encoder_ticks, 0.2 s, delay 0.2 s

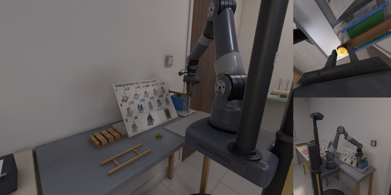R joints 29 29 97 0 55 -111, 412 -196 171, -1 0 -100, 99 -14 -1, 36. Torso joints 526. Base. Camera -186 622 385, 78 -57 -25, -59 -81 0
2379,2376,3151,2046,2671,789,36,526,0,0,2048

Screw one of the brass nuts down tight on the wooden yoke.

2378,2372,3156,2047,2666,185,24,526,0,0,2048
